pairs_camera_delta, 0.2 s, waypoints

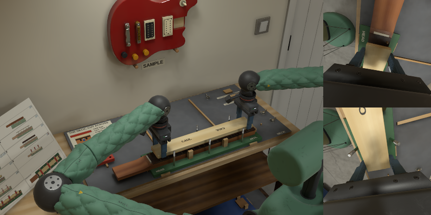R 361 63 1752, 1 82 57, -43 -51 74, 65. L -8 168 1607, 1 82 57, -44 -51 74, 65. Base. Camera 1150, -1 -82 -57

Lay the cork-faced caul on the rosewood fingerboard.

R: position x=+0 y=+2 z=+1 rotation rx=-0.2 ry=-0.1 rz=-0.1 grip=-10 | L: position x=+0 y=+1 z=+1 rotation rx=+0.2 ry=+0.5 rz=-0.1 grip=-10 | base forward=+0 left=+0 turn_left=+0.0
